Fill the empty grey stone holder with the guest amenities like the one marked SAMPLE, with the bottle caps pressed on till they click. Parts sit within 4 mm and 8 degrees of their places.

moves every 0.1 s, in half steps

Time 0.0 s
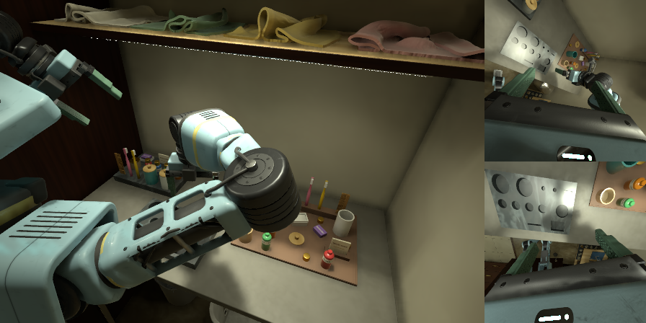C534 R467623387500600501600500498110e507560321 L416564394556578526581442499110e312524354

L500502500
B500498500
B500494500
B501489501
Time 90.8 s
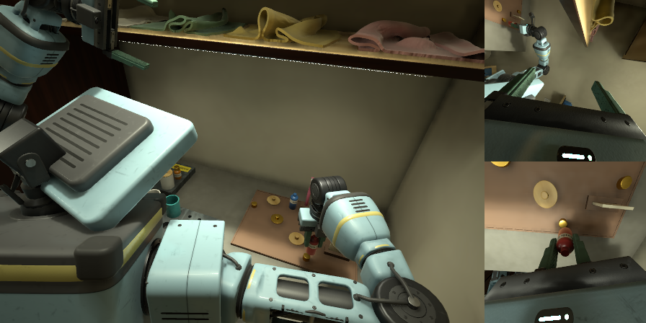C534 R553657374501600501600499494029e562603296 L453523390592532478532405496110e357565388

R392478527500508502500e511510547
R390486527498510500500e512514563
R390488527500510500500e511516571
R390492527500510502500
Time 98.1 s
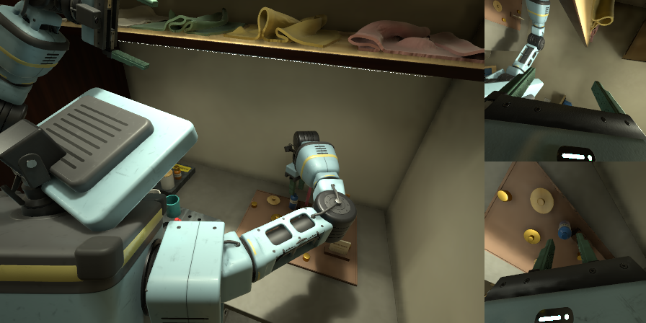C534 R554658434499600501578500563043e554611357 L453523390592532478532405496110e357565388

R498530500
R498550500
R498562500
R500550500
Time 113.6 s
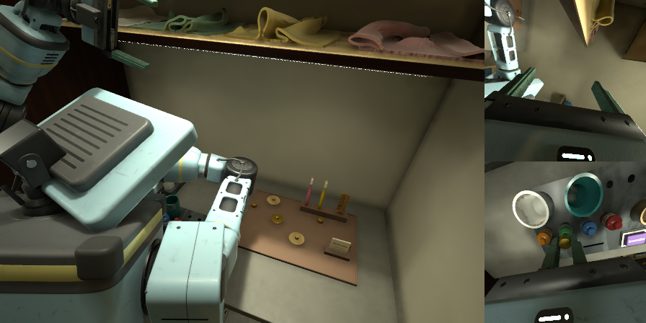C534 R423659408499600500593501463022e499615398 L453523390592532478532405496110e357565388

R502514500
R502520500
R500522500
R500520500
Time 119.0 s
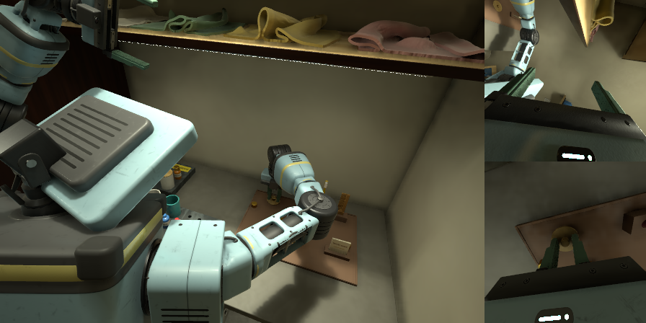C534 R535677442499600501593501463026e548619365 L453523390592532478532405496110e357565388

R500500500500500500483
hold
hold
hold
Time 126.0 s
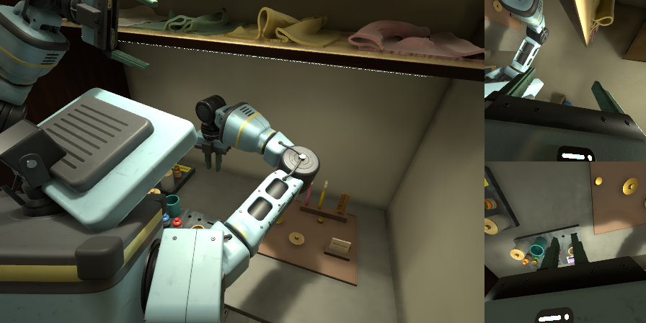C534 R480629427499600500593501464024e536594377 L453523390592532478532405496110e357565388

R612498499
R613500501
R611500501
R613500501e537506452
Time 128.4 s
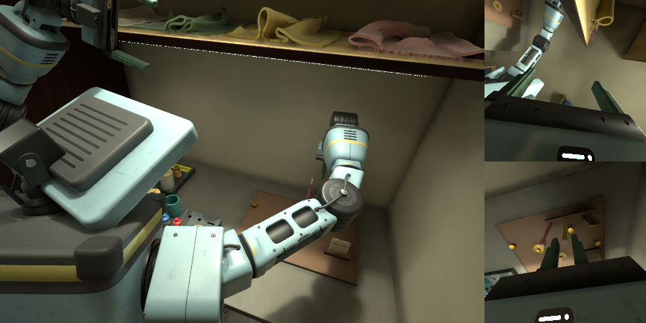C534 R578639428500600501593501464024e554601356 L453523390592532478532405496110e357565388

R498550502
R500558500
R498560500
R500560500
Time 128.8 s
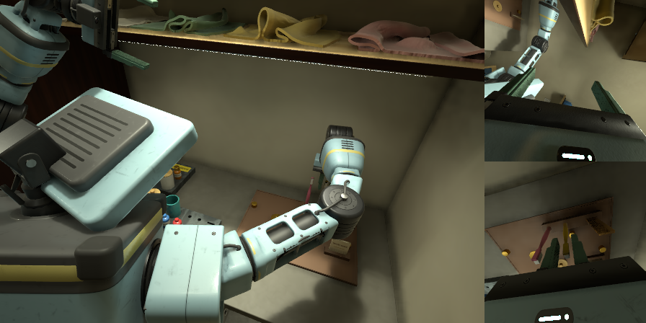C534 R578651428500600501593501464024e555604354 L453523390592532478532405496110e357565388

R500556500
R500542500
R498524500
hold
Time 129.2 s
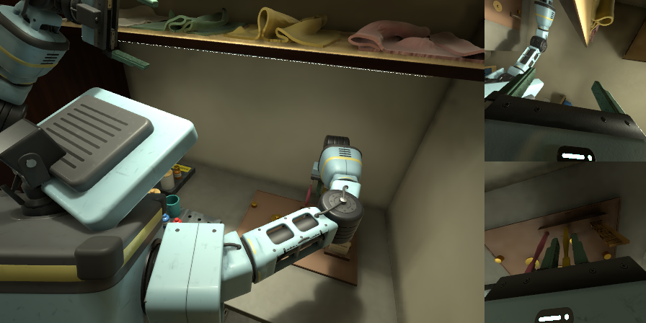C534 R578659428500600501593501464024e556607354 L453523390592532478532405496110e357565388

R500502500
hold
R500500500500500500483
hold
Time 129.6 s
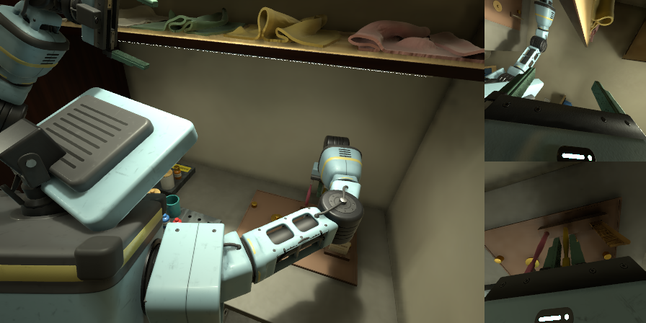C534 R578659428500600501593501464012e556608353 L453523390592532478532405496110e357565388

hold
hold
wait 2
R500488500
R500476500
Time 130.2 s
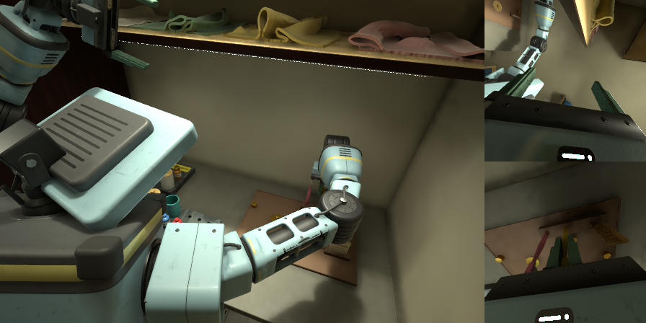C534 R578657428500600501593501464011e556607353 L453523390592532478532405496110e357565388

R500462500
R498452500
R487432495
R473422489
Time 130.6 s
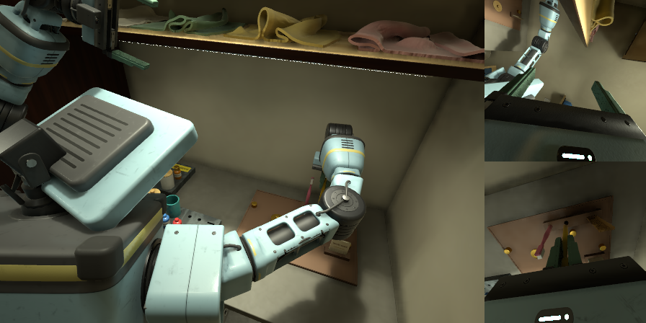C534 R576645427500600501593501464011e556604354 L453523390592532478532405496110e357565388

R441434478
R414458466e518492462
R398480462e518496458
R392494463498502502500e513502467
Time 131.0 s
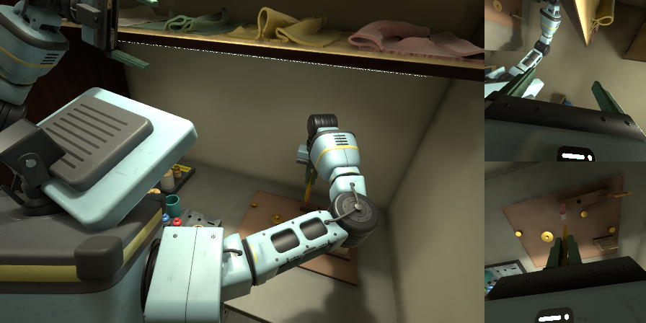C534 R558637420501600501593500464011e559602346 L453523390592532478532405496110e357565388

R388502467e508504479
R386502469e503502492
R385502473e500498502
R385502477
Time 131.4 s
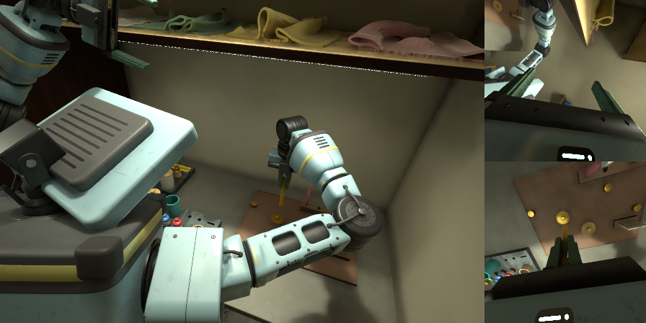C534 R534637414500600501593500463011e560602344 L453523390592532478532405496110e357565388

R384502482
R382502486
R382504490
R383502492e475486553
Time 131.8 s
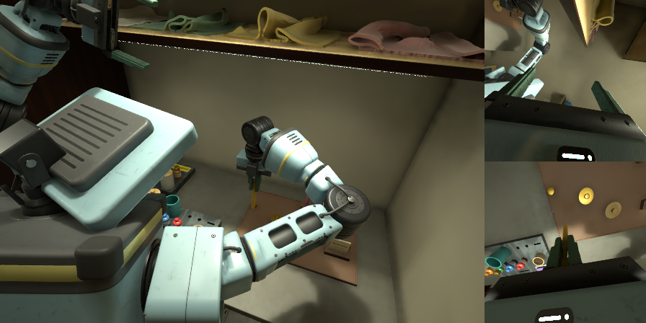C534 R509637411500600500593500463011e557602351 L453523390592532478532405496110e357565388

R385504496500502502500e470484557
R385504500e458486567
R386508503e449488573
R384510508
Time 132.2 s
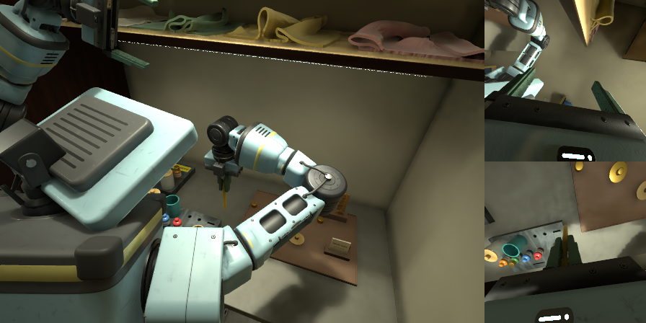C534 R487638411500600501593501463011e548598366 L453522390592532478532405496110e357565388

R387520511
R391524515
R397534514
R409544515e431508555
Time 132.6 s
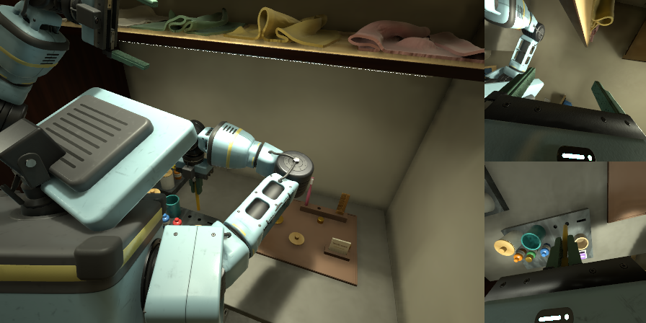C534 R461645414499600500593501463011e533599381 L453523390592532478532405496110e357565388

R439548510
R473542507
R492524501
R500508500
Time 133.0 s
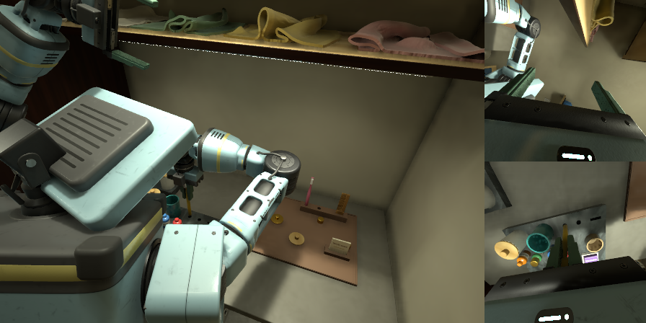C534 R455652415499600500593501462011e526602386 L453523390592532478532405496110e357565388

R500500500
hold
hold
R500502500502500500500
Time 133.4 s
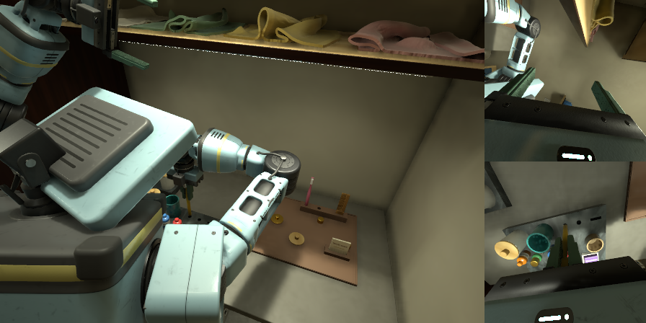C534 R455652415499600500593501463011e526602386 L453523390592532478532405496110e357565388

R498506500
R498510500502500500500
R498510500
R500510500
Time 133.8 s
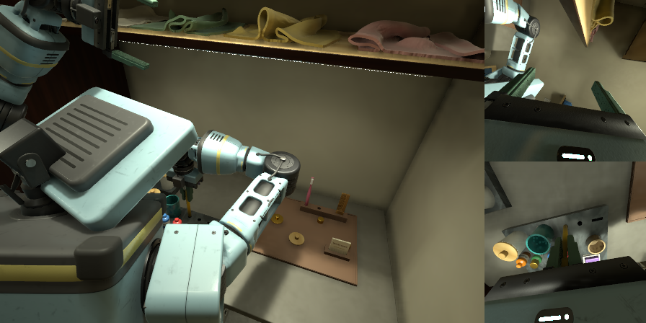C534 R454653415499600501593501462011e526602386 L453523390592532478532405496110e357565388

R500510500
R500512498
R500512498
R500510500
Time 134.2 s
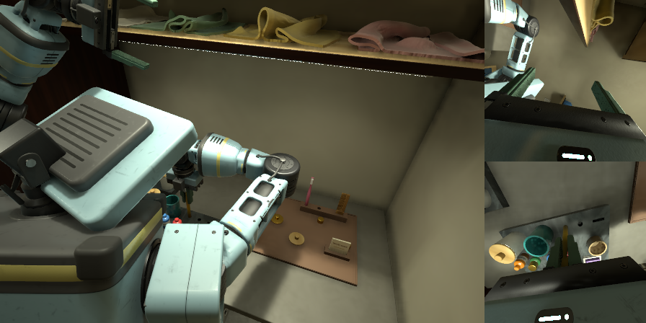C534 R454656415499600501593501463011e527604386 L453523390592532478532405496110e357565388

R500510500
R500512500
R500512500
hold
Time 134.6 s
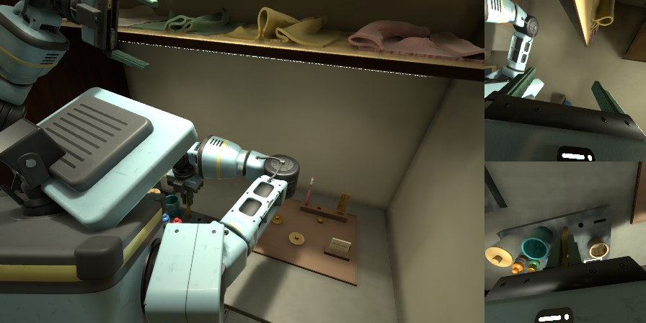C534 R454658415499600501593501462011e527605386 L453523390592532478532405496110e357565388

hold
hold
R500500500500500500511
hold
hold
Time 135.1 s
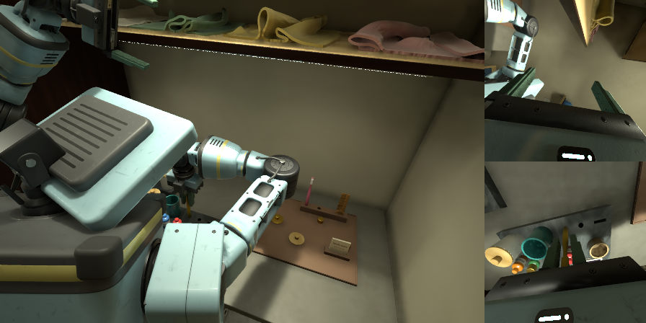C534 R454658415499600501593501462022e527605386 L453523390592532478532405496110e357565388

hold
R500492500
R500478500
R500458500
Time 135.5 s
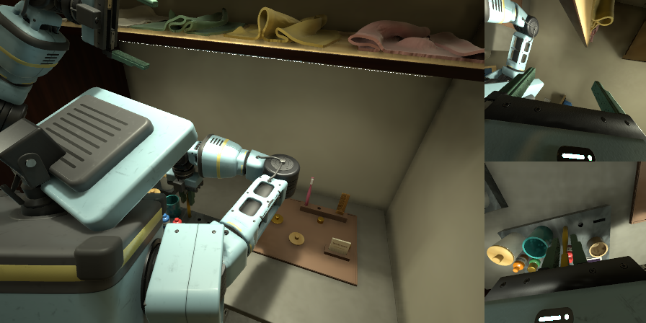C534 R454656415499600501593501462022e527604386 L453523390592532478532405496110e357565388

R500444500e500468498
R500430500e496460498
R502420500e496456496
R518422502
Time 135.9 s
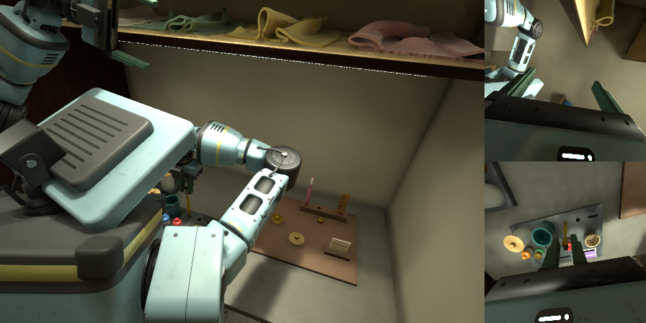C534 R454644415499600501593501463022e526596386 L453523390592532478532405496110e357565388

R551434507
R582454512500502500503
R598470516
R604482516498500500500
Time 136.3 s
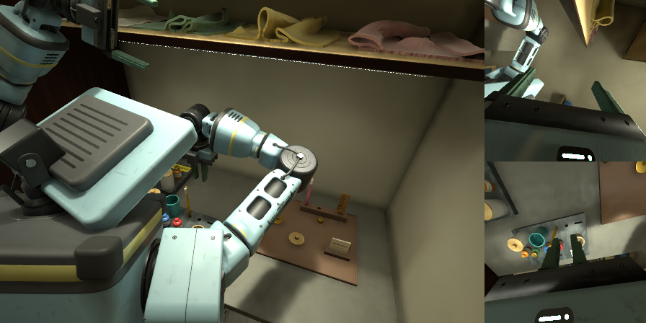C534 R467632417499600502593502462022e535594378 L453523390592532478532405496110e357565388

R604488516
R604494516
R604496516e542506456
R604496516500498498500e536502454
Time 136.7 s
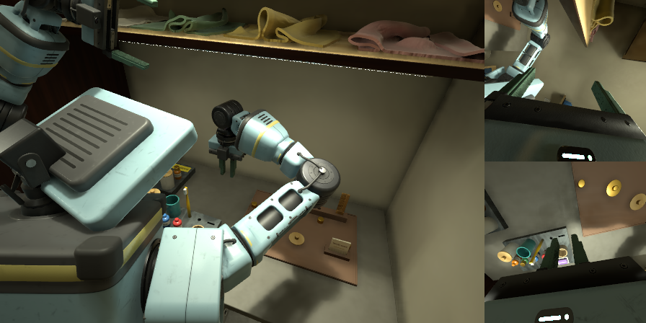C534 R489629420498600501593502462025e546596368 L453523390592532478532405496110e357565388

R604498516
R604500516
R604500516
R606500515
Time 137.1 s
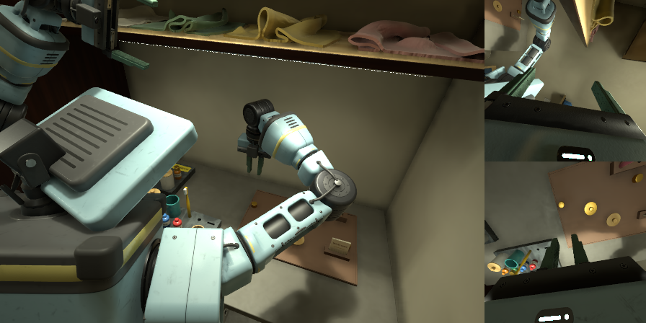C534 R515629424499600501593502463025e552598360 L453523390592532478532405496110e357565388

R606502515
R604504516
R604504516500498498500e509498487
R604506518e505496493
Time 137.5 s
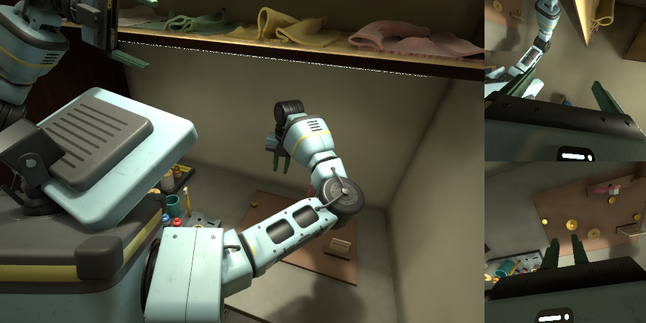C534 R538630427499600501593501464025e554599356 L453523390592532478532405496110e357565388

R604506518e500496500
R600514516
R596518516500500500500
R578524512
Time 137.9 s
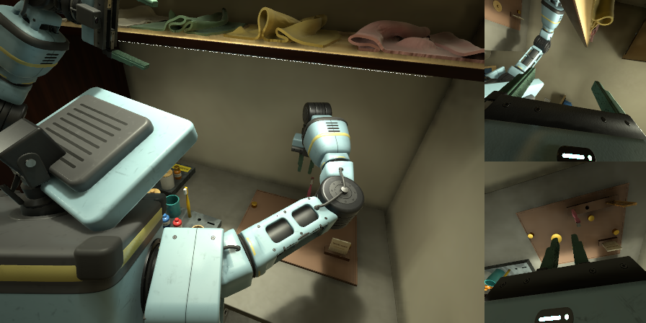C534 R559632431499600501593502464025e554599357 L453523390592532478532405496110e357565388

R549524509500500498500
R523520506
hold
hold
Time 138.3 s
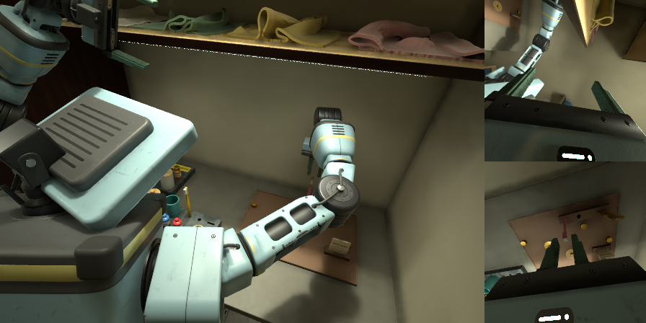C534 R566636432499600501593501464025e553600358 L453523390592532478532405496110e357565388

hold
R500500500
R500508500
R498520500
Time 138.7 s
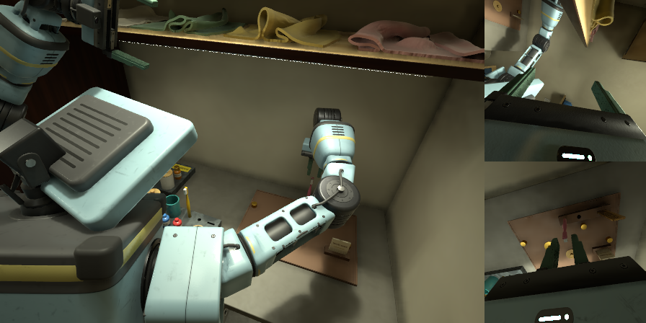C534 R566638432500600501593501464025e553600358 L453523390592532478532405496110e357565388

R498540498502498502500
R498562500
R500576500500500500500
R498580500e505520491
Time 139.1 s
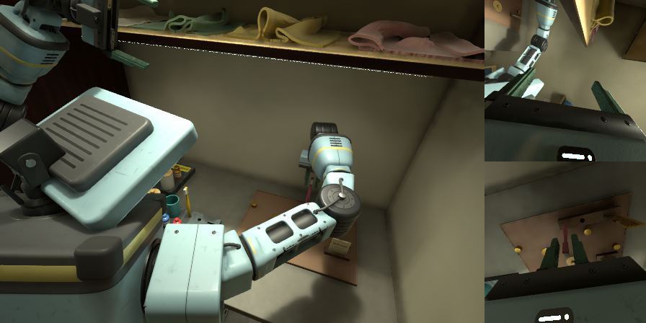C534 R566651432499600501593501465025e555605356 L453523390592532478532405496110e357565388

R498566500
R500540500
R500516500
R500504500
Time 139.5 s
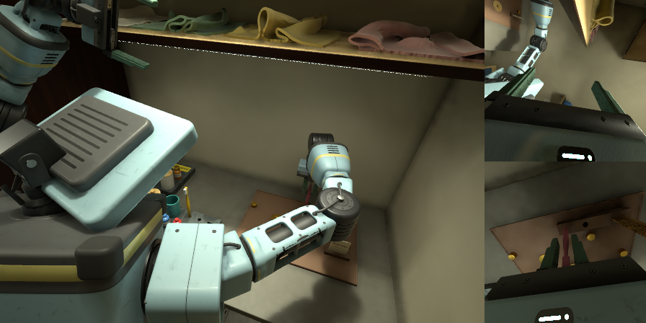C534 R566659432499600501593501464025e555607355 L453523390592532478532405496110e357565388

hold
R500500500500500500483
hold
hold
hold
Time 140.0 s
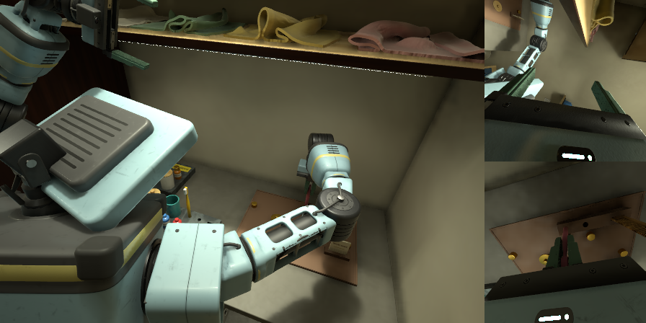C534 R566659432499600501593501464011e555607355 L453523390592532478532405496110e357565388

hold
R500500500500500500496
R500500500500500500504
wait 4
R500490500
R500476500
R500462500
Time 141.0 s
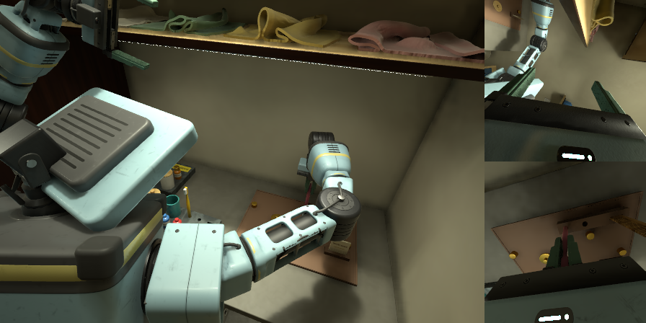C534 R566656432499600501593501464011e555607355 L453523390592532478532405496110e357565388

R496454498
R469452495
R437456488
R412468483
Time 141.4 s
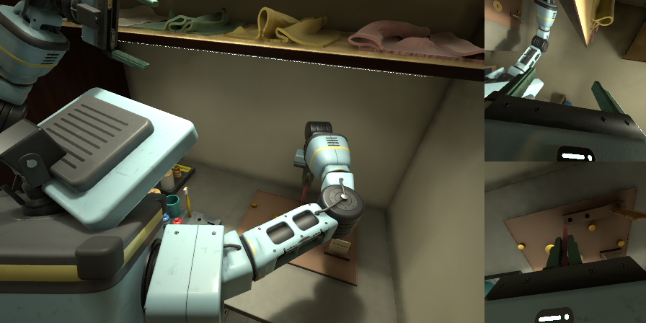C534 R559647431500600502593501464011e556604354 L453523390592532478532405496110e357565388

R399480478e507490487
R393490479
R391494479
R391496479
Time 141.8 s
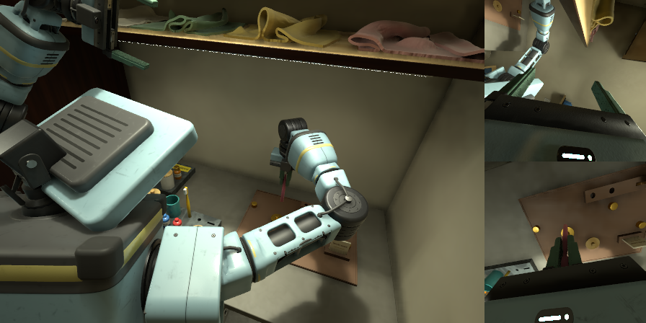C534 R537643426500600502593501464011e556603352 L453523390592532478532405496110e357565388

R391498477498502502500
R391498477
R391500479e485492528
R391502479e483490530
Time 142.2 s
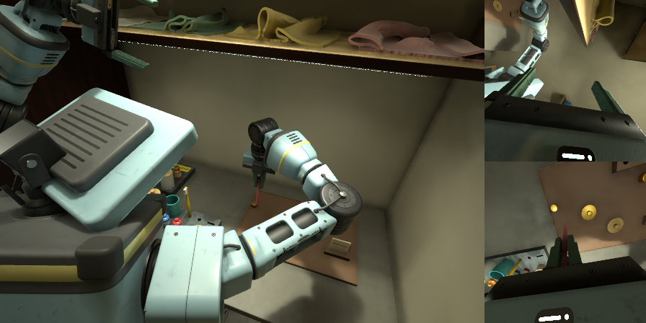C534 R514643421500600501593501464011e554603357 L453523390592532478532405496110e357565388

R391502479e476490539
R391504479
R393504479
R393508479
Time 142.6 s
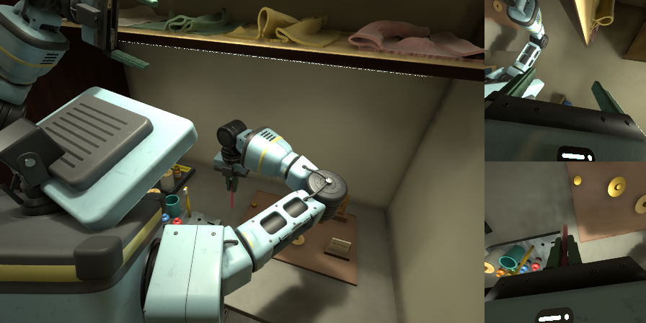C534 R490644417499600501593501464011e548601366 L453523390592532478532405496110e357565388

R393512479
R397520480500502500500e449496555
R406524481e453498549
R434528487e461504536
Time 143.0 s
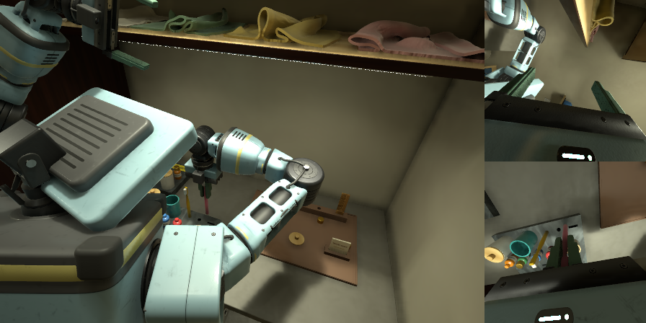C534 R468648412500600500593500463011e537601378 L453523390592532478532405496110e357565388

R465530493
R488520497
hold
hold
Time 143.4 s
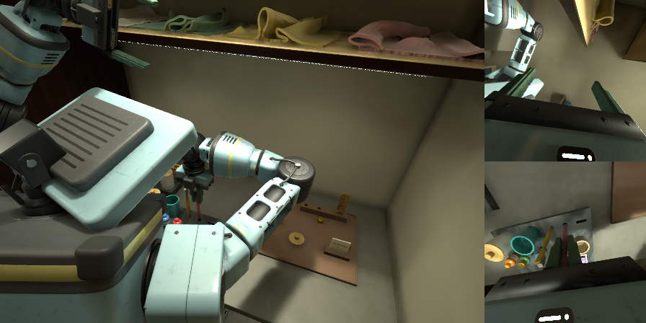C534 R464652411499600500593501463011e534602380 L453523390592532478532405496110e357565388

hold
R500502500
R500504500
R500508498502500502500
R500510498
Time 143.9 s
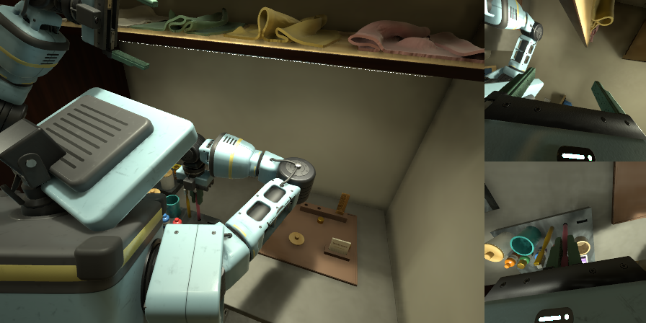C534 R464653411498600501593502463011e535603380 L453523390592532478532405496110e357565388

R502512500
R500510502
R500510500
R500512498
